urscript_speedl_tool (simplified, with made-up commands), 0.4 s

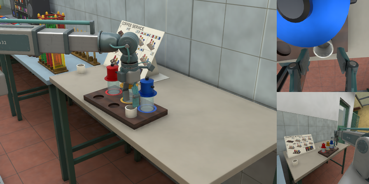R -37 500 1041, 0 100 0, 56 0 -83, 56. Base. Camera 585, -1 41 91, 100 2 0

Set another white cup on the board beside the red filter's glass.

speedl(in_tool([0.064, -0.071, -0.210, 0.00, 0.00, -0.19]), a=5)
rq_move(85)
set_base([0.000, 0.000, 0.000])
